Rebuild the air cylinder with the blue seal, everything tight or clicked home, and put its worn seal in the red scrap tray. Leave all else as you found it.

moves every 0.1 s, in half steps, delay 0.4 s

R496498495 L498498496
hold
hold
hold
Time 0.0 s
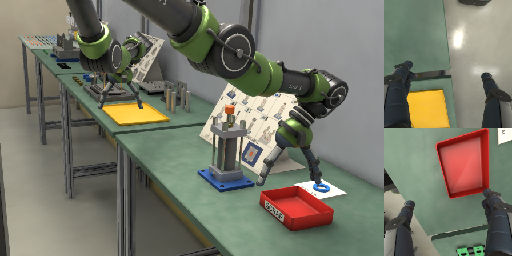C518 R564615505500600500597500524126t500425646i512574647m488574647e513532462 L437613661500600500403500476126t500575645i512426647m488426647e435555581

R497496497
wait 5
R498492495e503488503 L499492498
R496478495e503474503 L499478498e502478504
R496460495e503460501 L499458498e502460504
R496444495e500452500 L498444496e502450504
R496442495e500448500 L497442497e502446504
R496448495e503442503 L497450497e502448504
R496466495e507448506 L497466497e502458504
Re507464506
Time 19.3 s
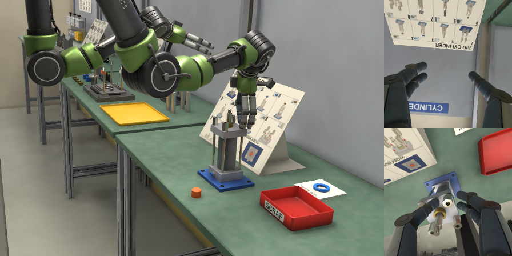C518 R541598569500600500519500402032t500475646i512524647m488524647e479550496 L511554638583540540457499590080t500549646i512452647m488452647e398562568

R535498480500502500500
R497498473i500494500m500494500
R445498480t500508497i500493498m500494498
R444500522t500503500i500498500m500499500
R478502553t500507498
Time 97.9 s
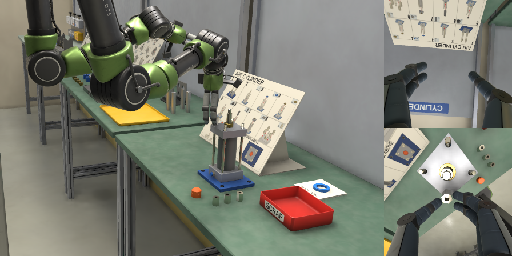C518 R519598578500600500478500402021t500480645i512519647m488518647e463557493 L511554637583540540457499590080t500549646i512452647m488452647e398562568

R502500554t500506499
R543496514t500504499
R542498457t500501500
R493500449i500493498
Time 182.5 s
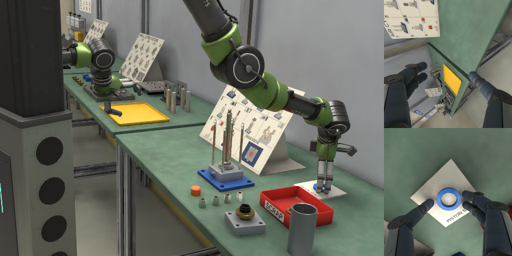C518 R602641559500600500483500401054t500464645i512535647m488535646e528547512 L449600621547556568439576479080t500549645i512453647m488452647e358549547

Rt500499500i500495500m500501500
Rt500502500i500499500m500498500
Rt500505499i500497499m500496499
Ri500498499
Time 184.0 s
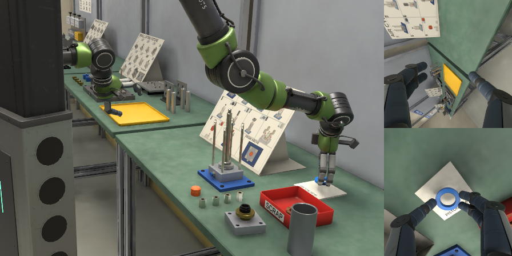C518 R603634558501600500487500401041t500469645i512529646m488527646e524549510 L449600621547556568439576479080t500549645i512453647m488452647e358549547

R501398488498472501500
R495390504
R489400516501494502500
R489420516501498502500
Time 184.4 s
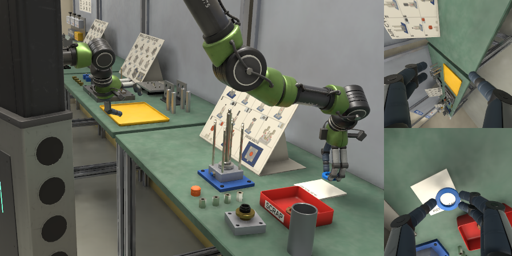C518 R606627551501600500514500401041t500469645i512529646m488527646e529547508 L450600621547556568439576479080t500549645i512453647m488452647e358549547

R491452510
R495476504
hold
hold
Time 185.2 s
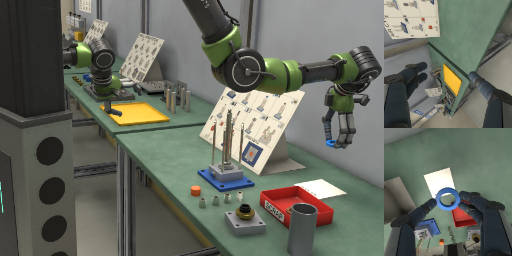C518 R605604552500600500527500404041t500469645i512529646m488527646e528548508 L450600621547556568439576479080t500549645i512453647m488452647e358549547

B492503484
B482505467
B474508451
B468511440
B465512433
B465512433
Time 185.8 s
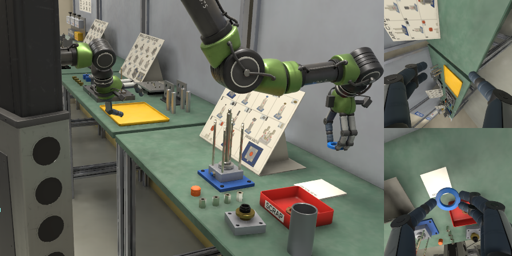C518 R605604546500600500524500403041t500469645i512529646m488527646e526548506 L451600620549557566438576481080t500549645i512453647m488452647e357549548

B468511438
B473510448
B480507462
B490503479
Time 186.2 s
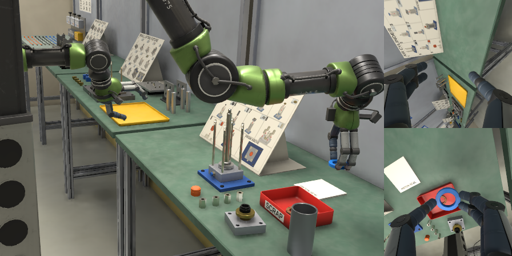C518 R593603506500600500506500400041t500470645i512529646m488527646e511548483 L455600607560556557436577492080t500549645i512453647m488452647e350548553

hold
hold
R504504500
hold
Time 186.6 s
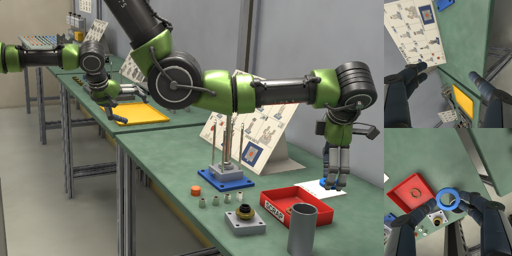C518 R580603480500600500492500400041t500470645i512529646m488527646e494548466 L457600598567556548436577501080t500549645i512453647m488452647e347549559

hold
hold
hold
hold
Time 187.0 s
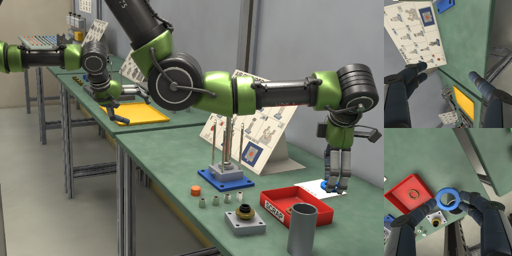C518 R582604479500600500492500400041t500470645i512529646m488527646e493548464 L459600598567556548435576501080t500549645i512453647m488452647e347549559

hold
R479504522500494500500
R456506545500488500500
R430510570500482500500
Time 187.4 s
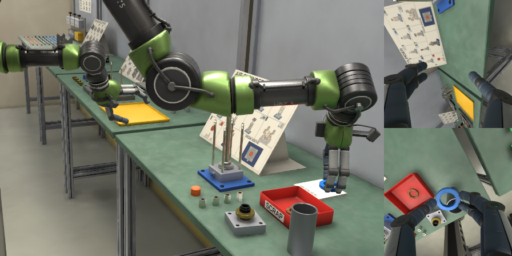C518 R580604479500600500492500400041t500470645i512529646m488527646e493548464 L458600597568556548436577501080t500549645i512453647m488452647e346549559

R419510584500480500500
R411512591500478500500
R413514595500478500500
R413516595500478500500
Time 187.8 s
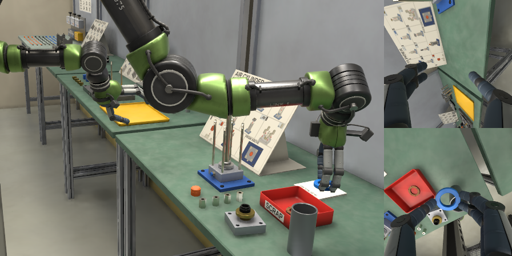C518 R577605483500600500496500400041t500470645i512529646m488527646e491549466 L459600597567556548435576501080t500549645i512453647m488452647e347549559

R414516592501476502500
R414516592501476502500
R414516592503476501500
R416524593502476499500
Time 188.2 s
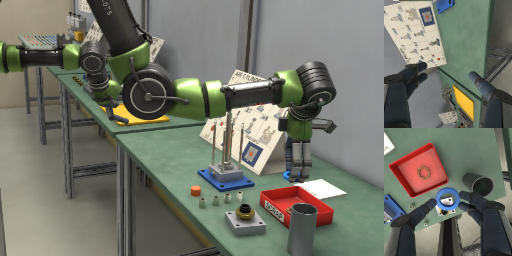C518 R562607499500600499509499400041t500470645i512529646m488527646e480555470 L458600598567556548436576501080t500549645i512453647m488452647e346549559

R422536591502476499500
R434554584500476500500
R449568577501476502500
R462570563501478502500
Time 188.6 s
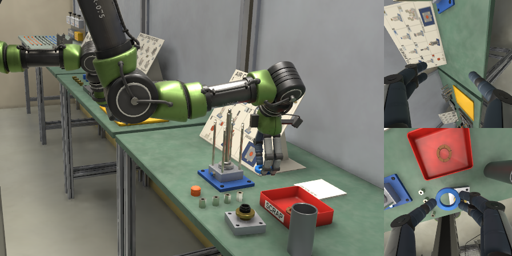C518 R548610516500600500523500403041t500470645i512529646m488527646e470558474 L458600598567556548436576501080t500549645i512453647m488452647e347549559

R473560547503482501500
R483536527
R490516511
hold
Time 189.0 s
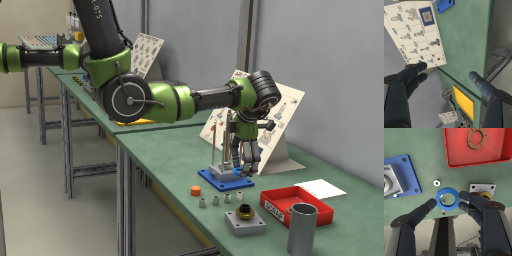C518 R537620530500600499537499407041t500470645i512529646m488527646e466559477 L458600598567556548436576501080t500549645i512453647m488452647e347549559

hold
hold
hold
hold
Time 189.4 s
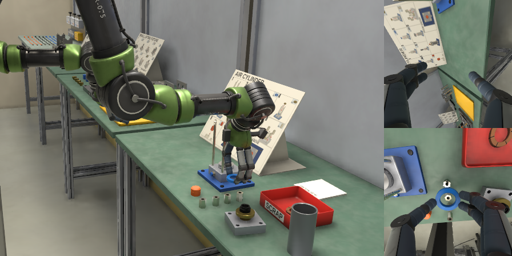C518 R534626536500600500543500410041t500470645i512529646m488527646e467558479 L458600598567556548436576501080t500549645i512453647m488452647e347549559

R500520500
R500540500
R497554499499498498500
R497552499
R497536499
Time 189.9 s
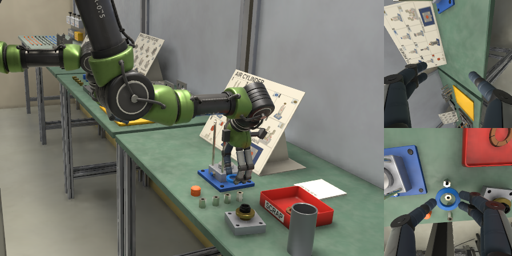C518 R534626535500600500543500410041t500470645i512529646m488527646e467558479 L458600598567556548436576501080t500549645i512453647m488452647e347549559

hold
hold
hold
Rt500504499i500498500
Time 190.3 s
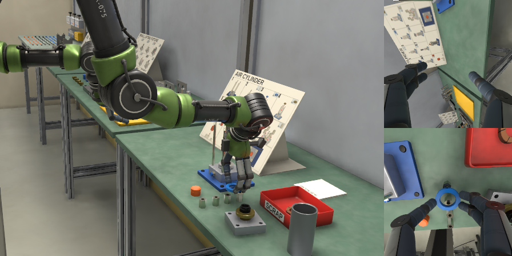C518 R534634536500600500543500410041t500470645i512529646m488527646e468558480 L458600598567556548436576501080t500549645i512453647m488452647e347549559

Rt500501500i500499500m500499500
Rt500499500i500501500m500501500
Rt500498500i500502500m500502500
Rt500497500i500504500m500504500
Rt500495500i500505500m500505500
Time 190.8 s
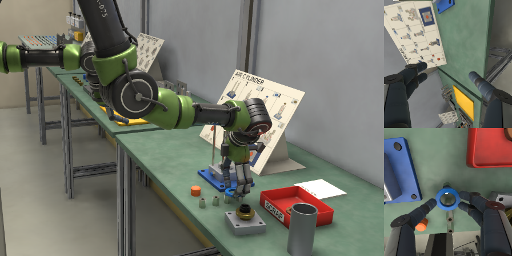C518 R534637536500600500544500410041t500470645i512529646m488527646e468558480 L458600598567556548436576501080t500549645i512453647m488452647e347549559

Rt500492500i500508500m500510500
Rt500494500
hold
hold
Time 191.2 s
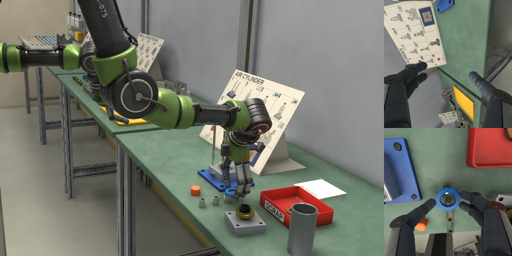C518 R534637536500600500544500410046t500467646i512531647m488529647e468558480 L458600598567556548436576501080t500549645i512453647m488452647e347549559

hold
hold
hold
hold
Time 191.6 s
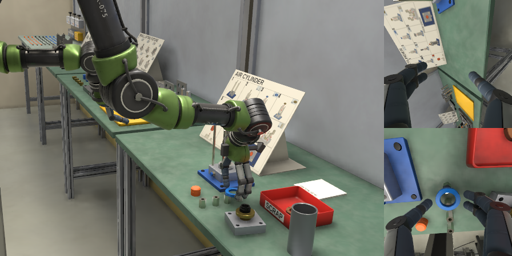C518 R534637536500600500544500410060t500461646i512538647m488538647e468558480 L458600598567556548436576501080t500549645i512453647m488452647e347549559

R499498498501500497500
R497498499505496487500
R496500500508490474500
R494500501513486464500
R493500499513484459500
R493500499514484457500
R496500500514484457500
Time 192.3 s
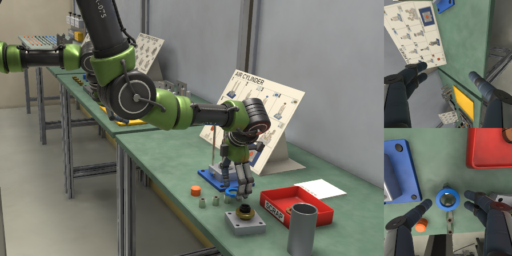C518 R534636536504600501545499410061t500460646i512539647m488539647e467558480 L458600598567556548436576501080t500549645i512453647m488452647e347549559

R496500500515484459500
R496500500515486459500
R495502498515490459500
R494504496516494458500
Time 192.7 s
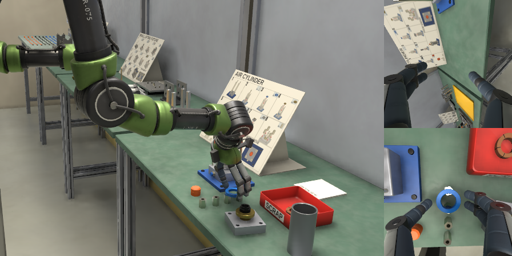C518 R534637536528596510552494415061t500460646i512539647m488539647e457561474 L458600598568556548436576501080t500549645i512453647m488452647e346549559

R492504497518498457500
R491504495521498458500
R491506495521500458500
R494506496521500458500
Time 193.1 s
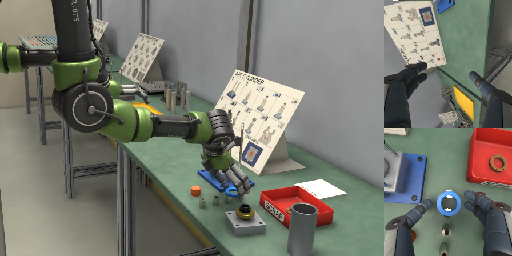C518 R534637536549585521556488418061t500460646i512539647m488539647e447562469 L458600598567556548436576501080t500549645i512453647m488452647e347549559

R494506496521500458500
R494506496519500459500
R496504495513500470500
hold
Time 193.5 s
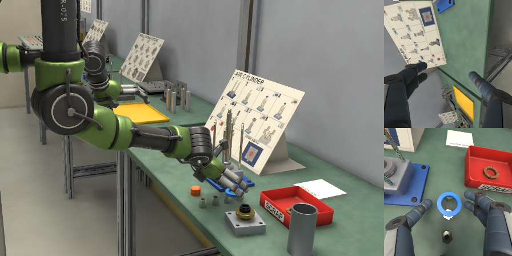C518 R534637536568567530553484417061t500460646i512539647m488539647e439562464 L458600598567556548436576501080t500549645i512453647m488452647e347549559

R499500498502500495500
hold
hold
R502500499t500504500i500496500m500496500
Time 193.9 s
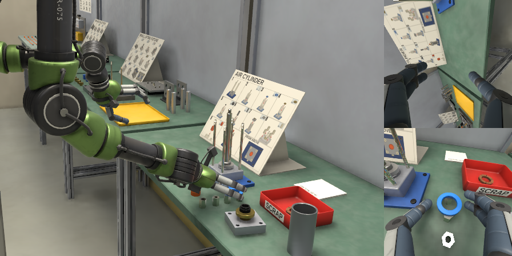C518 R533638536580548536549481415061t500460646i512539647m488539647e435562462 L458600598567556548436576501080t500549645i512453647m488452647e347549559

Rt500512500i500488500m500488500
Rt500502500i500499500m500499500
Rt500505499i500496499m500496499
Rt500505500i500495500m500495500
Rt500505500i500495500m500495500
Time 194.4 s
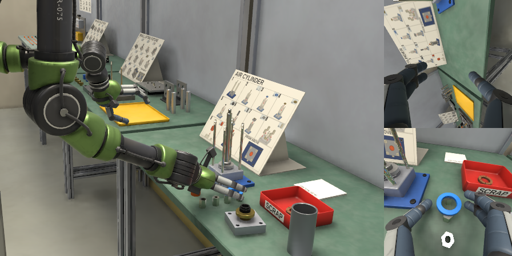C518 R533638536581547536549481415060t500461646i512538647m488538647e435562462 L458600598567556548436576501080t500549645i512453647m488452647e347549559

Rt500504500i500496500m500496500
Rt500502500i500500499m500499500
Rt500505498i500498499m500496499
Rt500508498i500496499m500493499
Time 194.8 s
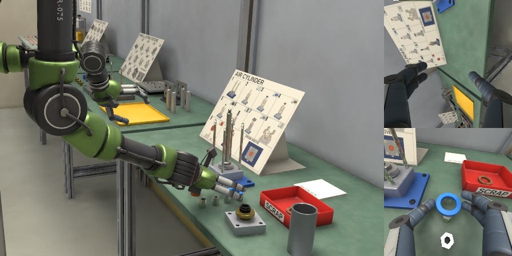C518 R533638536581547536549481415046t500468645i512532646m488532646e436562462 L458600598567556548436576501080t500549645i512453647m488452647e347549559

hold
R500496500t500507498i500496499m500491498
R500478500t500507499i500497500m500490498
R500456500m500489498
R500432504i500498500
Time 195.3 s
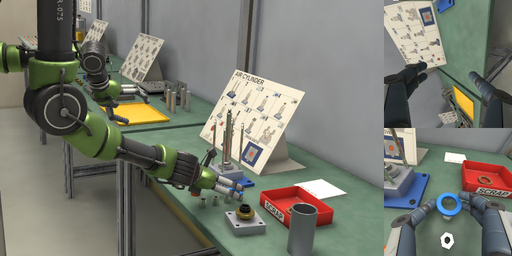C518 R533638536581547536549481415041t500472645i512527646m488531647e436562462 L458600598567556548436576501080t500549645i512453647m488452647e347549559

R502416510
R502400519
R503384527
R503374531
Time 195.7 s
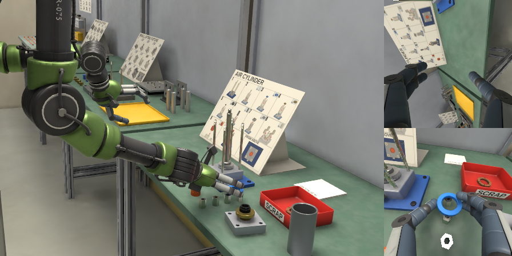C518 R533635536581547536549481415038t500473645i512523645m488532647e434562461 L458600598567556548436576501080t500549645i512453647m488452647e347549559

R504372535
R506374543
R506380554
R507388571500498500500
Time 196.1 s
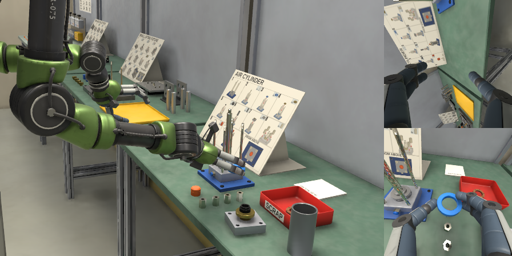C518 R534619539580547536549481415037t500473645i512522645m488532647e430561458 L458600598568556548436576501080t500549645i512453647m488452647e347549559

R504400583
R497422589
R490446587500498500500
R479472581
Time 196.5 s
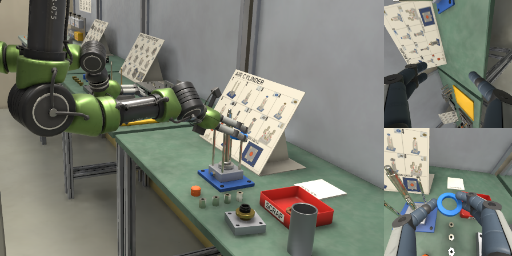C518 R535597546581547536549481415037t500473645i512522645m488532647e431561457 L458600598568556548436576501080t500549645i512453647m488452647e347549559

R471494574503498501500
R473514553511504504500
R482526534518508507500
R491524515516508506500
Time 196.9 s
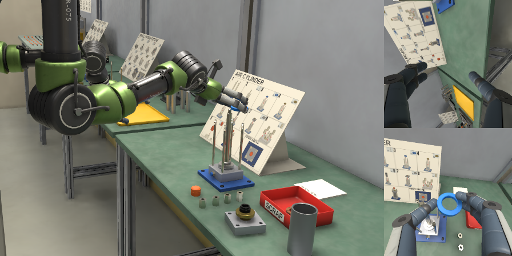C518 R535582561580547537550480416037t500473645i512522645m488532647e440562463 L458600598567556548436576501080t500549645i512453647m488452647e347549559

R495514504
R497504499503502501500
hold
hold
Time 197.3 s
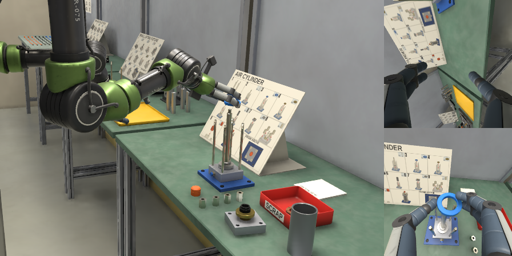C518 R531583572580547537549485414037t500473645i512522645m488532647e443562467 L458600598567556548436576501080t500549645i512453647m488452647e347549559

hold
hold
R499522498508504503500
R499548498513506505500
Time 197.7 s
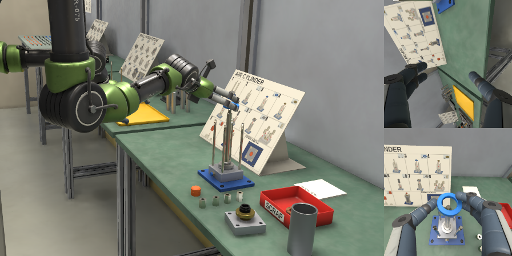C518 R531585572580547537547490412037t500473645i512522645m488532647e443562467 L458600598567556548436576501080t500549645i512453647m488452647e347549559

R499570498514508507500
R498574496511506506500
R499576498508504503500
R499576498
R499576498
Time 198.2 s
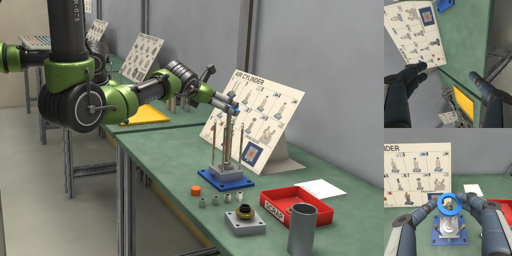C518 R531590573580547538545494411037t500473645i512522645m488532647e443562466 L458600598567556548436576501080t500549645i512453647m488452647e347549559

R499576498497500499500
R497576499489494496500
R496574502481486491500
R495572502475482489500
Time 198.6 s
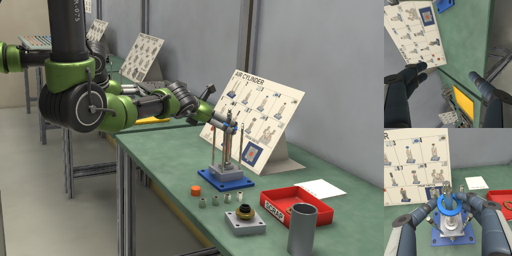C518 R531604572580547538543499410037t500473645i512522645m488532647e443562467 L458600598567556548436576501080t500549645i512453647m488452647e347549559

R495566502475482489500
R496554502483486492500
R497542499i500499500m500488497
R498534501
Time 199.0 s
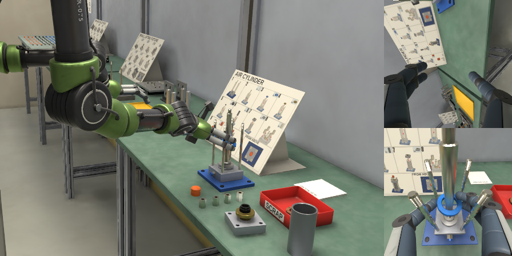C518 R530617573580547538547491412037t500473645i512522645m488532647e445562470 L458600598567556548436576501080t500549645i512453647m488452647e347549559

R498528501
R498520501
hold
hold
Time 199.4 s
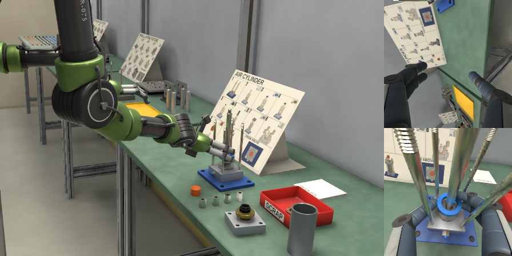C518 R530626573579547540553481417038t500472645i512523645m488531647e448562473 L458600598567556548436576501080t500549645i512453647m488452647e347549559

hold
hold
Rt500504499m500494499
Rt500499500i500500501m500499500
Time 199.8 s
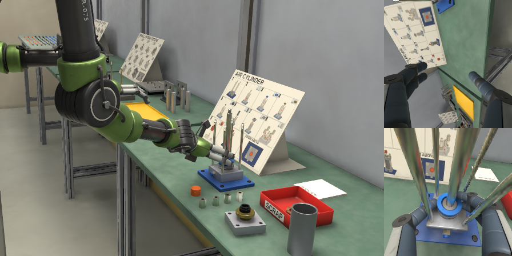C518 R530629573579547540553481417038t500472645i512523645m488531646e449562474 L458600598567556548436576501080t500549645i512453647m488452647e347549559

Rt500498500i500502500m500501500
Rt500497500i500503500m500503500
Rt500496500i500504500m500504500
R500498500t500492500i500510500m500508500
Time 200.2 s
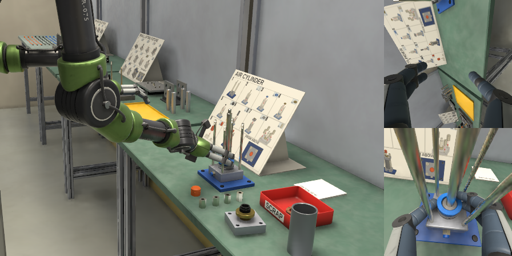C518 R530629573579547540553481417038t500472645i512524645m488532646e449562474 L458600598567556548436576501080t500549645i512453647m488452647e347549559

Rt500484500i500521500m500515500
Rt500483500i500527500m500515500
Ri500516500m500508500
Ri500505500
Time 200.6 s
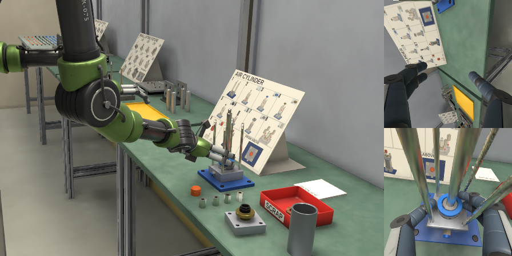C518 R530630573579547540553481417046t500468645i512528646m488535647e449562474 L458600598567556548436576501080t500549645i512453647m488452647e347549559

hold
hold
hold
hold
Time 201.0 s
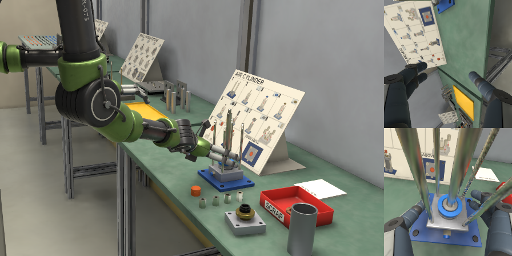C518 R530629573579547540553481417082t500451645i512551646m488549647e449562474 L458600598567556548436576501080t500549645i512453647m488452647e347549559

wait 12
R479496483499500498500
R460494467
R439492455
R432488454
R426486451
R432484449
R458480433
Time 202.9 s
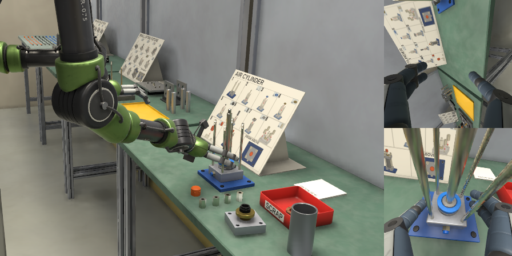C518 R527629571579547539553481417082t500450645i512550646m488549647e446562471 L458600598567556548436576501080t500549645i512453647m488452647e347549559

R490476417
R526474404
R547474399
R560476397
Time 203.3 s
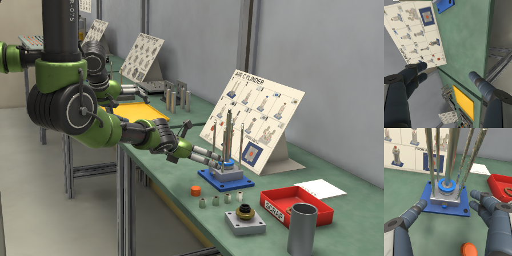C518 R515627563579547539553480417082t500450645i512550646m488549647e439562460 L458600598568556548436576501080t500549645i512453647m488452647e347549559

R561480395503502501500
R560486393505506502500
R557492390508508503500
R554498389508510503500
